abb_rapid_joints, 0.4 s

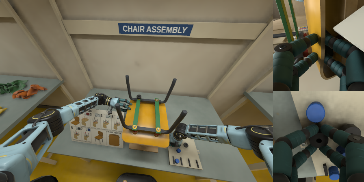R joints 66 44 -121 90 -115 45 -17, 381 -242 739, 0 0 -100, -20 -98 0, 2, tips 19 -7 129, 19 11 130, -19 9 130, -19 -11 131. L joints 56 36 -82 55 -19 73 61, 512 88 979, -11 -98 -17, 10 16 -98, 1, tips 19 10 130, 19 -7 130, -19 -7 131, -19 11 130. Torso joints 799. Base. Camera 137 7 1503, 72 6 -70, 8 -100 0
T_ROB_R: MoveAbsJ [65.8,44.0,-120.9,89.9,-115.0,44.7,-16.6], vmax, fine, tool0;
T_ROB_R: g_MoveTo 2.1;
T_ROB_R: Set_thumb [19.2,-7.3,129.3];
T_ROB_R: Set_index [18.6,11.0,130.3];
T_ROB_R: Set_middle [-18.6,8.7,129.7];
T_ROB_R: Set_ring [-18.6,-10.6,130.6];
T_ROB_L: MoveAbsJ [55.9,35.9,-82.0,54.8,-19.0,72.8,61.0], vmax, fine, tool0;
T_ROB_L: g_MoveTo 0.7;
T_ROB_L: Set_thumb [19.1,9.9,129.6];
T_ROB_L: Set_index [18.6,-7.0,130.2];
T_ROB_L: Set_middle [-18.6,-6.6,130.5];
T_ROB_L: Set_ring [-18.6,10.7,129.9];
Set_torso [798.8];
Set_base [0.0,0.0,0.0];

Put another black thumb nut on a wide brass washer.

T_ROB_R: MoveAbsJ [67.9,46.0,-120.8,93.6,-115.1,46.6,-16.1], vmax, fine, tool0;
T_ROB_R: g_MoveTo 0.2;
T_ROB_R: Set_thumb [18.7,-2.2,127.0];
T_ROB_R: Set_index [18.6,-1.5,124.6];
T_ROB_R: Set_middle [-18.6,-0.2,125.6];
T_ROB_R: Set_ring [-18.6,3.0,124.5];
T_ROB_L: MoveAbsJ [56.2,36.2,-82.2,55.5,-19.4,72.3,61.4], vmax, fine, tool0;
T_ROB_L: g_MoveTo 0.0;
T_ROB_L: Set_thumb [19.2,-16.0,112.7];
T_ROB_L: Set_index [17.6,24.0,109.3];
T_ROB_L: Set_middle [-19.6,26.5,107.5];
T_ROB_L: Set_ring [-17.6,-30.2,92.9];
Set_base [0.1,-0.1,0.0];
